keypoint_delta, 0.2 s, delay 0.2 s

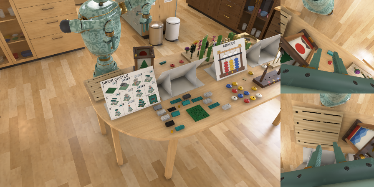R -244 875 1437, 1 100 0, 67 0 75, 32. L 31 880 1753, -1 100 0, 67 0 74, 32. Base. Camera 1209, -1 69 72, 100 2 0

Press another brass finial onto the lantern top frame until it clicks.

R500500500 L500500500500500500500500500 B502519470
